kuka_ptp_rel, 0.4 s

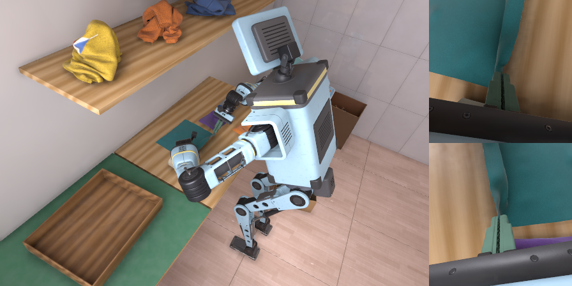R joints 73 33 -73 121 -130 67 166, 398 -7 47, 16 51 -84, 98 0 19, 2. L joints 85 72 -88 122 81 -40 -49, 408 234 41, 19 -53 -83, -97 1 -22, 2. Torso joints 397. Base. Camera -139 1115 1149, 31 -65 -69, -85 -51 10

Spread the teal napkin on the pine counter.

R: PTP_REL {A1 -7.17, A2 -2.49, A3 4.35, A4 -0.14, A5 -2.59, A6 5.67, A7 -1.68}
R: GRIP(0.1)
L: PTP_REL {A1 -0.22, A2 -2.41, A3 -1.61, A4 3.50, A5 -12.58, A6 -8.01, A7 13.89}
L: GRIP(5.2)
